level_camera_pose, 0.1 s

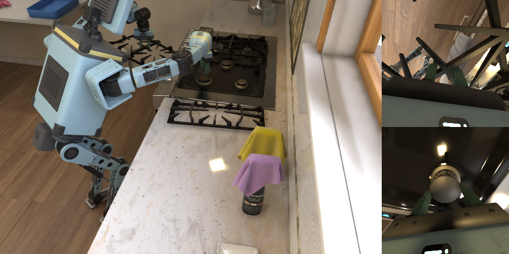R 85 940 1716, 0 100 -1, 29 -1 -96, 72. L -266 898 1875, 0 100 0, 100 0 -2, 33. Base. Camera 997, 0 62 78, 100 -1 0
R521735679500600499529499404072 L434724719500600500600500498033 B500500500

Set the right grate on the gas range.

R521735678500600499529499404059 L433722718500600500600500498015
